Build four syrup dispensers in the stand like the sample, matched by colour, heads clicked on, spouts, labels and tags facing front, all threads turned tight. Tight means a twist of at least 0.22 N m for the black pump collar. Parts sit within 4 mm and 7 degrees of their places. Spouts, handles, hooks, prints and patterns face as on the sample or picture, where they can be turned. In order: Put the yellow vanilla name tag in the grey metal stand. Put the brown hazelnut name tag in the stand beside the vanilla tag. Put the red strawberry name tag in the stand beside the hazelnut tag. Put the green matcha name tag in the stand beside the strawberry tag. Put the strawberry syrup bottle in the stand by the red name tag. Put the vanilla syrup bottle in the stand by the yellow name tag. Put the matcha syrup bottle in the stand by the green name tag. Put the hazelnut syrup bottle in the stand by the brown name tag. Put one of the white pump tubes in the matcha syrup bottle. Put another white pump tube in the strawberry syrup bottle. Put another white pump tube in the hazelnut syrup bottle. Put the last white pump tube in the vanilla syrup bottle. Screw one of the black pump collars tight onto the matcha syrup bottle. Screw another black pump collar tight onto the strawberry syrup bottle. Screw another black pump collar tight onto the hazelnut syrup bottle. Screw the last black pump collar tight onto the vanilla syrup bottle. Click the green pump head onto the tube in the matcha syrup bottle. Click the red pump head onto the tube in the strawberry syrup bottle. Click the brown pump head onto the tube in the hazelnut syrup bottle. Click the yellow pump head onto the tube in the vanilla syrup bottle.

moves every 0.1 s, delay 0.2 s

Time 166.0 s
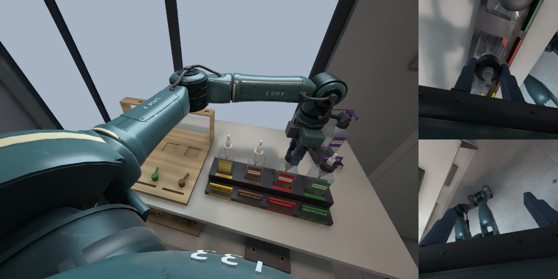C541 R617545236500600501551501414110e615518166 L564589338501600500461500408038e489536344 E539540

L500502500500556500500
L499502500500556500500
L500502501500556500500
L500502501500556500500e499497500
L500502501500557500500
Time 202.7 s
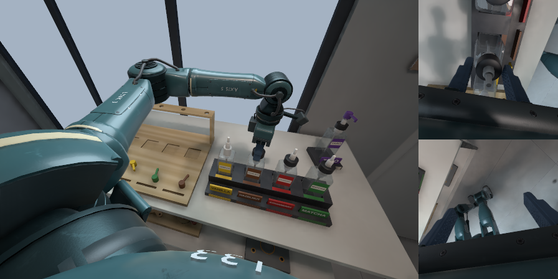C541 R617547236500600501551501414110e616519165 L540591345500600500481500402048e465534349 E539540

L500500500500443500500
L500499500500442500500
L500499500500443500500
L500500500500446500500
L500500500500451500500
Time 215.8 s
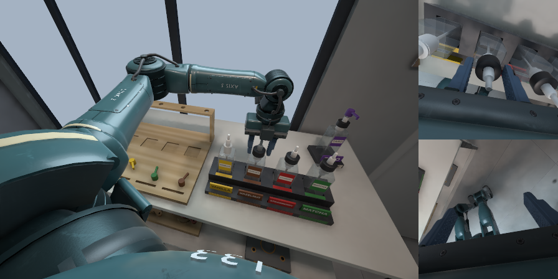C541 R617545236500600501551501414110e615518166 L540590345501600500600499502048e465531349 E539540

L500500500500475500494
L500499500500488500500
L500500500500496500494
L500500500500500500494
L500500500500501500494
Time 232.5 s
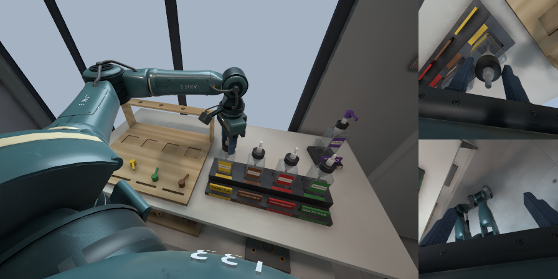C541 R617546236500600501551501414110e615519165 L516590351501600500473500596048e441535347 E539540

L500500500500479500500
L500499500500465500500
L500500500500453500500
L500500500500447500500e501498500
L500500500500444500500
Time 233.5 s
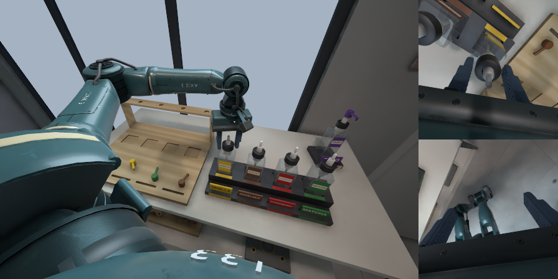C541 R617545236500600501551501414110e615518166 L516590351500600500404500471048e441533347 E539540

L500500500500442499500
L500500500500443500500
L500500500500443501500e500496500
L500500500500443500500
L501499501501443500500
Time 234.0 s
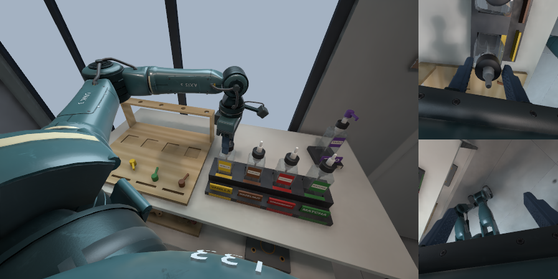C541 R617545236500600501551501414110e615519166 L516590351500600500492500400048e441533347 E539540

L500500500500443500500
L500500500500443500500
L500500500500442500500e501498500
L500500500500443500500
L500500500500446500500
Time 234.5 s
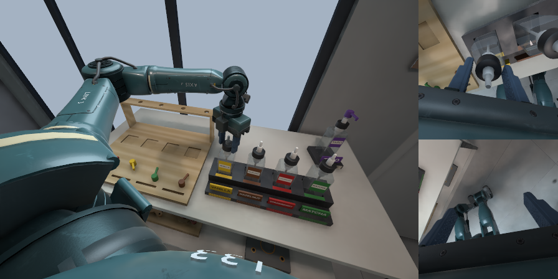C541 R617545236500600501551501414110e616519165 L516590351500600500579500438048e441533347 E539540

L500500500500451500500
L500500500500462500500
L500500500500475500460e502497500
L500499500500487500460
L500499500500496500460
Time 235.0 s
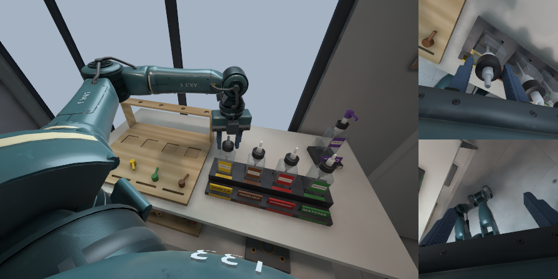C541 R617546236500600501551501414110e616519165 L516590351501600500599499515039e441532347 E539540

L500500500500500500490
L500500500500502500490
L500500500500510500490
L500500500500521500500
L500500500500535500500
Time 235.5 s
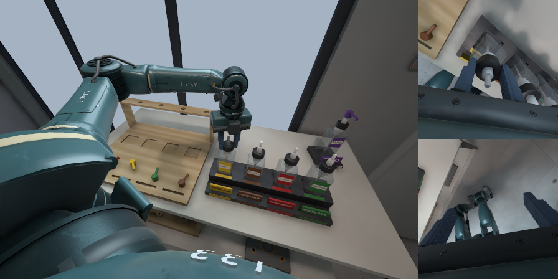C541 R617546236500600501551501414110e615519165 L516590351501600500599499510038e441532347 E539540

L500500500500547500500
L500500500500553500500
L500500500500555500500e501498500
L500500500500557500500
L500500500500557500500
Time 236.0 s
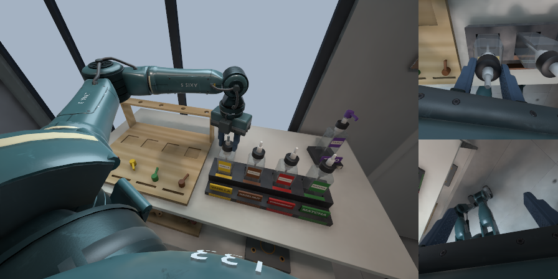C541 R617545236500600501551501414110e615519165 L516590351500600500572499431038e441533347 E539540

L500500500500557500500
L500500500500557500500
L500500500500557500500e501498500
L500500500500557500500
L500500500500557500500
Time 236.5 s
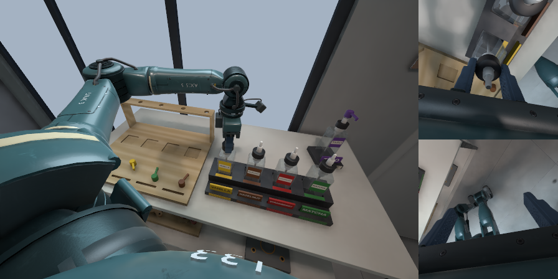C541 R617545236500600501551501414110e615519165 L516590351500600500473500404038e441533347 E539540

L500501500500557500500
L500501500500557500500
L500501500500557500500e501499500
L500501500500557500500
L500501500500557500500
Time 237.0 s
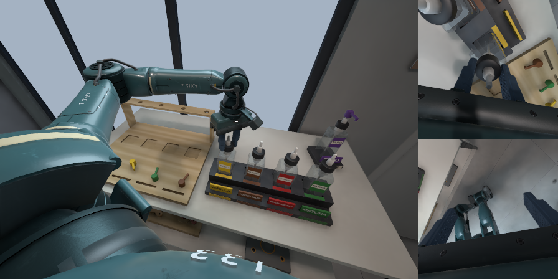C541 R617545236500600501551501414110e616519166 L516590351500600500402500478038e441534347 E539540

L500501500500557500500
L500501500500556500500e501500500
L500501500500554500500
L500501500500549500500
L500501500500537500500
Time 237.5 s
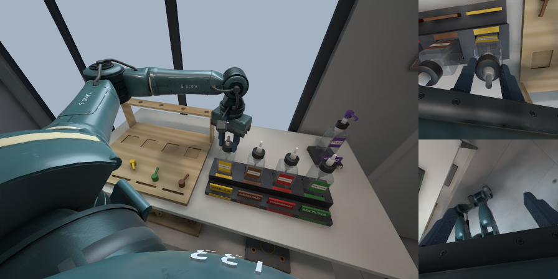C541 R617546236500600501551501414110e616519165 L516590351500600500434500575038e441534347 E539540

L500501500500525500500
L500501500500513500500
hold
hold
L500501500500500500510
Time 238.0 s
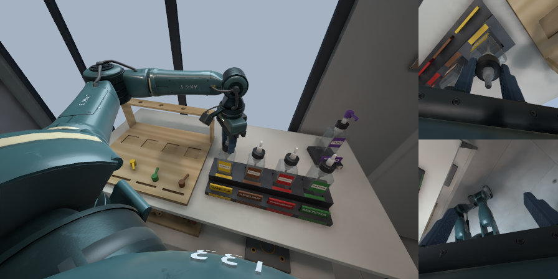C541 R617546236500600501551501414110e616519165 L516590351501600500469500595038e441535347 E539540

hold
hold
hold
L500499500500498500500
L500499501500490500500
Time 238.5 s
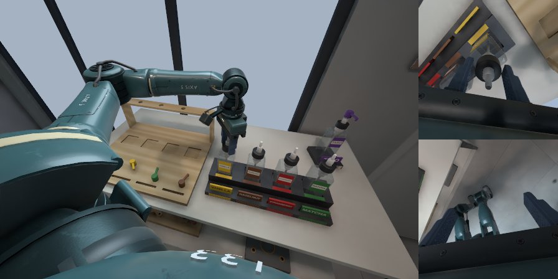C541 R617546236500600501551501414110e616519165 L516591351501600500469500595048e441535347 E539540

L500500501500479500500e502497500
L500500500500465500500
L501499500500454500500
L500500499500447500500
L500501500500444500500e501497500
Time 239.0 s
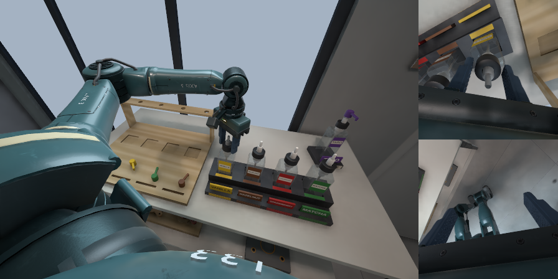C541 R617545236500600501551501414110e616519166 L516590351500600500420500561048e441534347 E539540

L500500500500444500500
L500500500500443500500
L500500500500443500500
L500500500500443500500
L500500500500443500500e500498500
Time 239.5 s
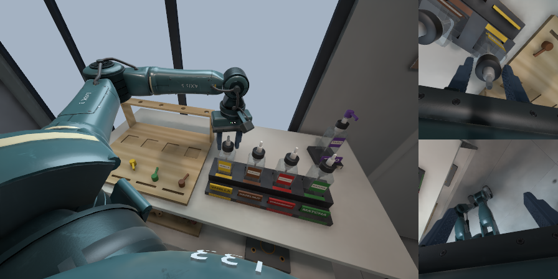C541 R617545236500600501551501414110e615519165 L516590351500600500405500469048e441534347 E539540

L500500500500443500500
L500500500501443500500
L500500500501443500500
L500500500500443500500e500498500
L500500500500443500500
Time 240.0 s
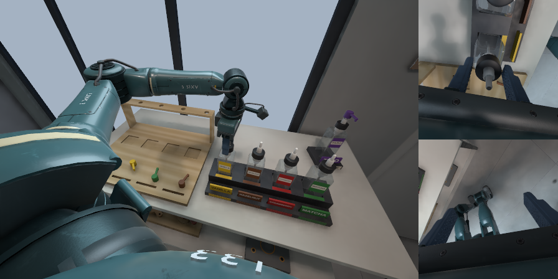C541 R617546236500600501551501414110e615519165 L516591351500600500483500401048e441534347 E539540

L500500500500443500500
L500500500500443500500
L500499500501443500500e498496499
L500500500501444500500
L500499500500447500500
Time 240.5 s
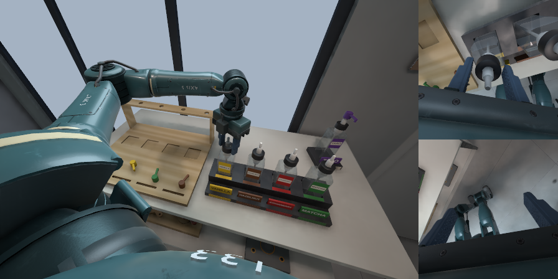C541 R617545236500600500551501414110e616518165 L516589351500600500585500447048e441532347 E539540

L500499500500451500500
L500501500500462500500
L500500500500475500460
L500500500500488500460
L500500500500496500460
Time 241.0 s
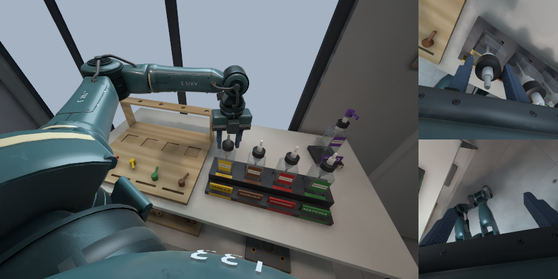C541 R617544236500600501551501414110e615518166 L516589351500600500599500513045e441532347 E539540

L500500500500500500462
L500500500500502500500
L500500500500510500500
L500500500500521500500
L500500500500535500500e500497500
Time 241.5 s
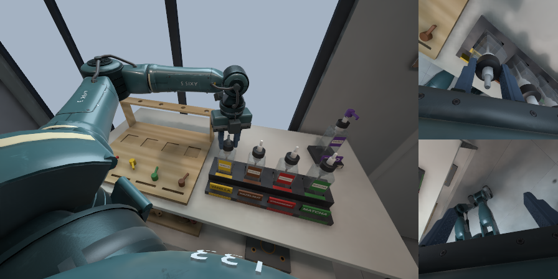C541 R617544236500600501551501414110e615518166 L516589351500600500599500510037e441532347 E539540

L500500500500546500500
L500500500500553500500
L500501500500556500500
L500500500500557500500
L500500500500557500500e501499500
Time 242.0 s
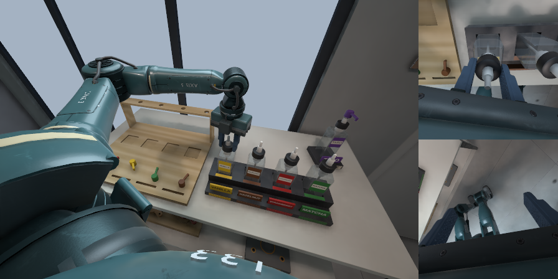C541 R617545236500600501551501414110e615519165 L516590351500600500572500431037e441533347 E539540

L500501500500557500500
L500501500500557500500
L500501500500557500500
L500501500500557500500e501500500
L500501500500557500500
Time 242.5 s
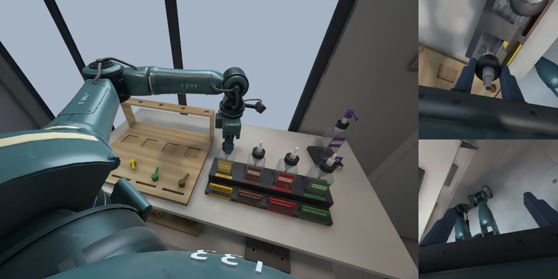C541 R617545236500600501551501414110e616519166 L516590351500600500473500404037e441534347 E539540

L500501500500557500500
L500501500500557500500
L500501500500557500500e501498500
L500501500500557500500
L500501500500557500500
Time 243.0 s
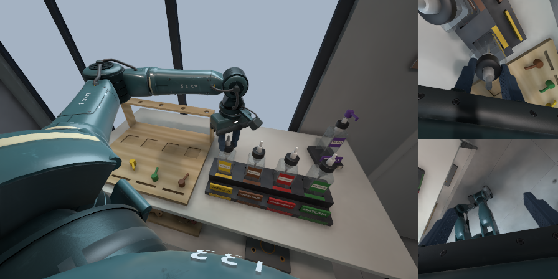C541 R617545236500600501551501414110e616519166 L516591351501600500401501489037e441534347 E539540

L500501500500557500500
L500501500500556500500
L500501500500554500500e501499500
L500501500500549500500
L500501500500538500500
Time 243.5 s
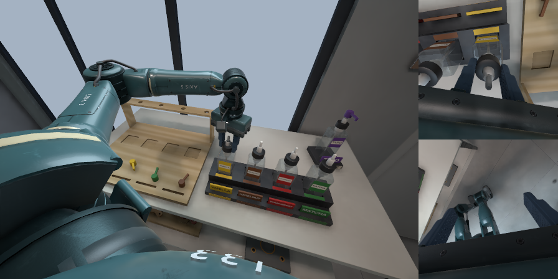C541 R617545236500600501551501414110e615519166 L516591351501600500434500575037e441534347 E539540

L500501500500525500500
L500501500500512500500
L500501500500504500500
hold
hold
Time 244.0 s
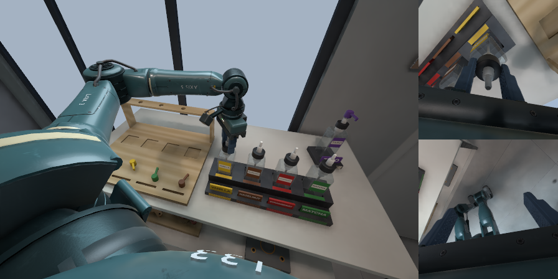C541 R617546236500600501551501414110e616519165 L516591351501600500470500595037e441534347 E539540

L500501500500499500511
hold
hold
hold
L500499500500498500500
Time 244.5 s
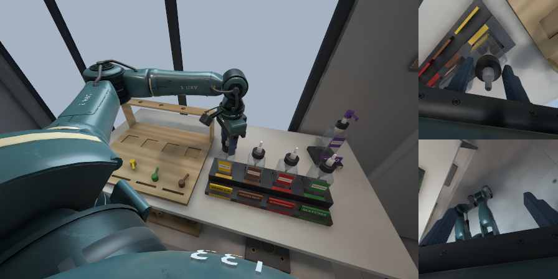C541 R617546236500600501551501414110e615519165 L516591351500600500469500595048e441534347 E539540

L500499501500490500500
L500500501500479500500
L500500500500465500500
L500500500500453500500e502498500
L500500500500446500500
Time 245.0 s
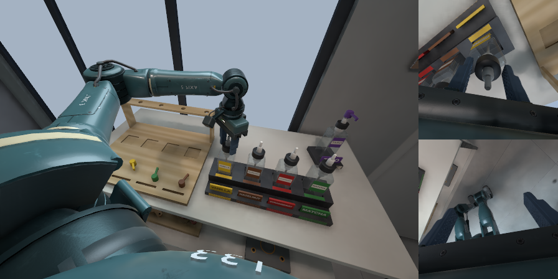C541 R617546236500600501551501414110e615519165 L516591351500600500441500581048e441535347 E539540

L500500500500444500500
L500500500500443500500e501498500
L500500500500442500500
L500500500500443500500
L500500500500443500500
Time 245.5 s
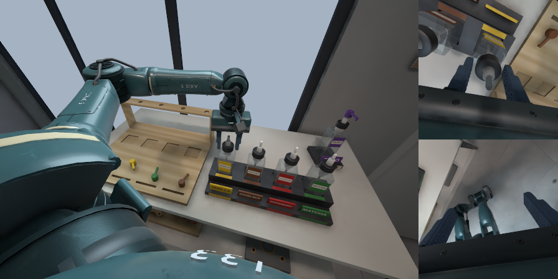C541 R617545236500600501551501414110e615518166 L516591351500600500401500488048e441533347 E539540

L500500500500442500500e501498500
L500500500500442500500
L500500500500443500500
L500500500500443500500
L500500500500442500500e501498500
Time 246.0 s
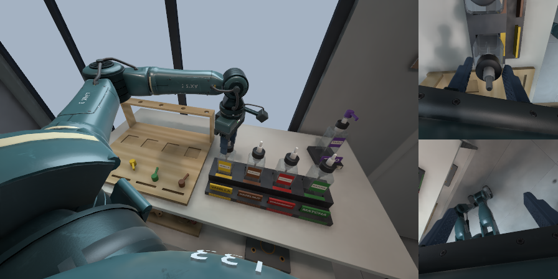C541 R617545236500600501551501414110e615519166 L516591351500600500475500403048e441534347 E539540

L500500500500442500500
L500500500500443500500
L500500500500443500500
L500500500500442500500e502498500
L500500500500442501500
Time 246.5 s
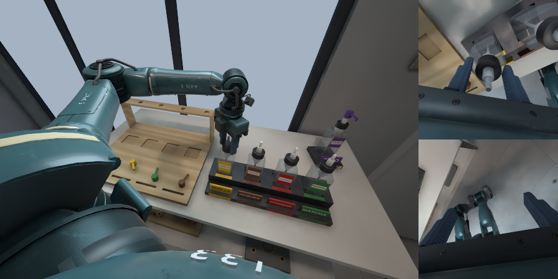C541 R617546236500600501551501414110e616519165 L516591351501600500574499433048e441534347 E539540

L500499500500443501500
L500500500500443500500
L500500500501445500500e500498500
L500500500501450500500
L500500500500462500500
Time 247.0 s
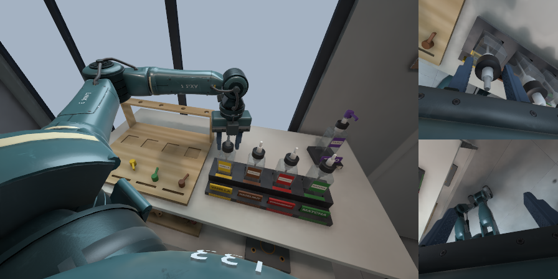C541 R617546236500600501551501414110e616519165 L516591351500600500597500523048e441533347 E539540

L500500500499475500494
L500500500500487500500
L500500499500496500494
L500500499500500500494
hold
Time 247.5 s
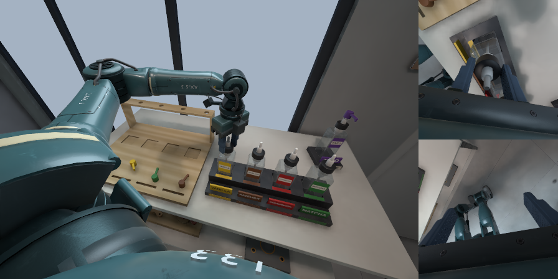C541 R617546236500600501551501414110e615519165 L516591351500600500579500561042e441534347 E539540

L500500500500501500494
hold
L500500500500500500500
L500500500500501500500
L500500500500510500500
L500500500500521500500
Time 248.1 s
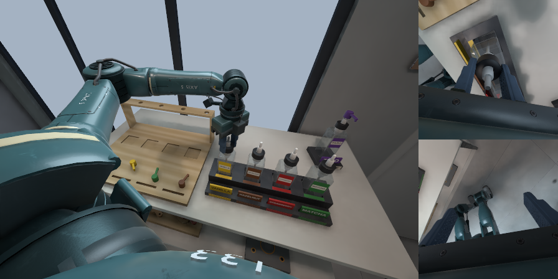C541 R617546236500600501551501414110e615519165 L516591351501600500580500560038e441534347 E539540

L500500500500534500500e501498500
L500500500500544500500
L500501500500551500500
L500501501500555500500
L500501501500556500500e501500500
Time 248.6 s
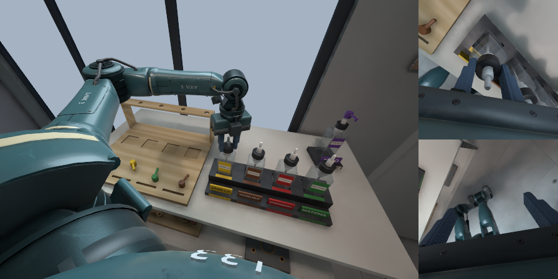C541 R617546236500600501551501414110e616519165 L516591351500600500600500506038e441534347 E539540

L500501500500556500500
L500501500500556500500
L500501500500556500500
L500501500500556500500e501499500
L500501500500555500500
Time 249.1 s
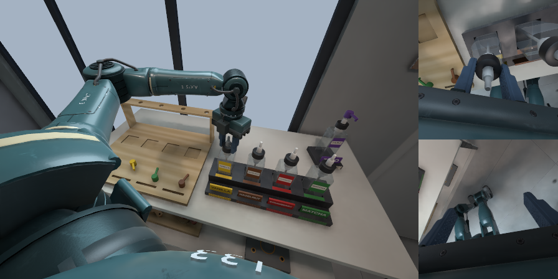C541 R617546236500600501551501414110e616519165 L516591351500600500554500416038e441534347 E539540

L500501500500556500500
L500501500500556500500
L500501500500555500500e501500500
L500501500500556500500
L500501500500556500500
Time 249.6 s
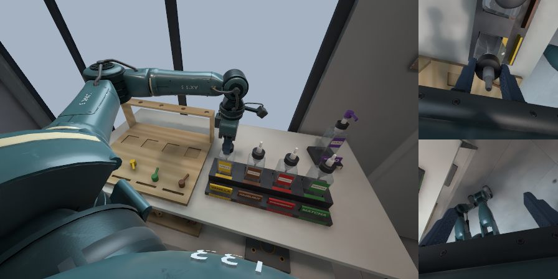C541 R617546236500600501551501414110e616519165 L516591351500600500454500411038e441534347 E539540

L500501500500556500500
L500501500500555500500e502499500
L500501500500552500500
L500501500500545500500
L500501500500537500500
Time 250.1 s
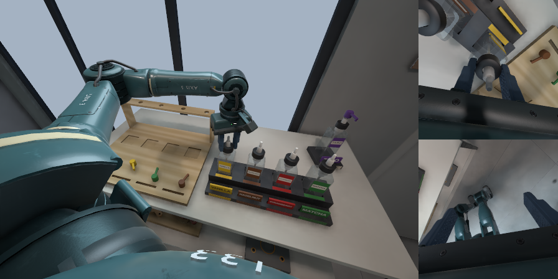C541 R617546236500600501551501414110e615519166 L516591351500600500400500505038e441534347 E539540

L500501500500533500500
L500501500500531500500
L500501500500527500500e502498500
L500501500500522500500
L500500500500513500500
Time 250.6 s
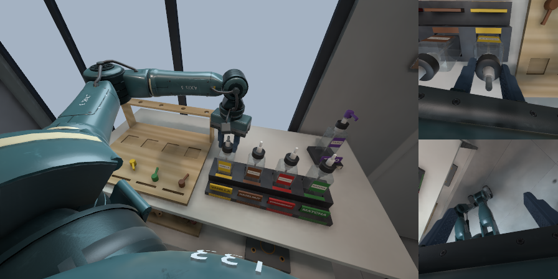C541 R617546236500600501551501414110e615519166 L516591351501600500418500557039e441534347 E539540

hold
L500500500500502500500
hold
L500500500500501500512
hold
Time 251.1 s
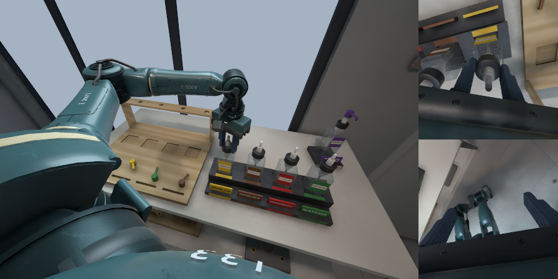C541 R617545236500600501551501414110e615519166 L516591351501600500428500569038e441534347 E539540

hold
hold
hold
hold
L500487500
L500472500
